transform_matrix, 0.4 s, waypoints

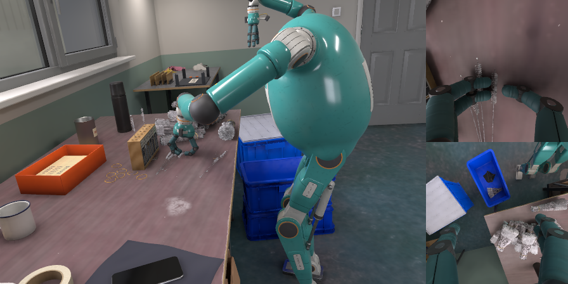R 299 -451 1141, 0 0 -100, 0 100 0, 126, tips 0 -75 146, 12 74 147, -12 74 147. L 487 168 751, 18 -1 -98, -98 -2 -18, 15, tips 0 16 128, 12 -17 131, -12 -16 131. Base. Camera -89 1319 1273, 33 -88 -35, -94 -32 -8
right matrix: -1.000 0.000 -0.003 0.299 0.000 1.000 -0.002 -0.451 0.003 -0.002 -1.000 1.141; gripper: 0.126; thumb: 0.000 -0.075 0.146; index: 0.012 0.074 0.147; middle: -0.012 0.074 0.147
left matrix: 0.018 -0.983 0.182 0.487 -1.000 -0.020 -0.006 0.168 0.009 -0.182 -0.983 0.751; gripper: 0.015; thumb: 0.000 0.016 0.128; index: 0.012 -0.017 0.131; middle: -0.012 -0.016 0.131
base: 0.000 0.000 0.000

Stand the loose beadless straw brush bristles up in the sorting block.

right matrix: -1.000 0.000 -0.002 0.298 0.000 1.000 -0.002 -0.451 0.002 -0.002 -1.000 1.141
left matrix: -0.023 -0.991 0.132 0.478 -1.000 0.022 -0.009 0.169 0.006 -0.132 -0.991 0.748; gripper: 0.019; thumb: 0.000 0.020 0.131; middle: -0.012 -0.017 0.131
